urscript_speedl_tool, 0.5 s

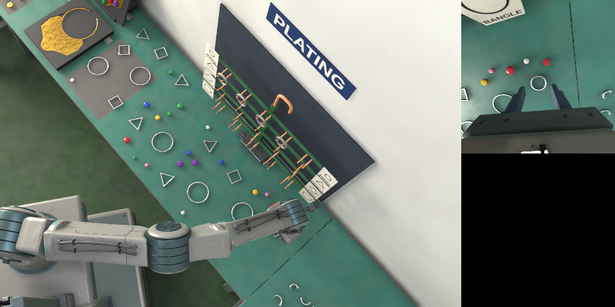R 272 1439 225, 0 100 1, 54 1 -84, 52. Base. Camera 1485, 9 95 30, 100 -9 0

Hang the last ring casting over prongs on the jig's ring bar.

speedl(in_tool([0.000, 0.002, 0.061, -0.02, 0.00, 0.02]), a=5)
rq_move(133)
set_base([0.000, 0.000, 0.000])
